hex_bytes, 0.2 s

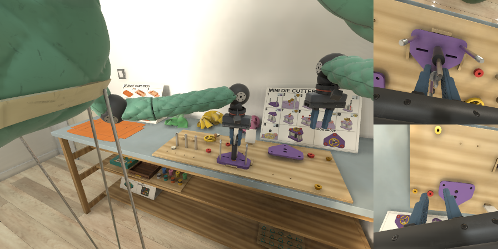R 481 267 620, 0 100 0, -99 0 12, 30. L 195 361 701, 0 100 0, -89 0 45, 21. Base. Camera 458, -2 36 93, 100 5 0

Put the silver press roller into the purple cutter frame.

800800800800800800BB4800800811800800800FFC800800800
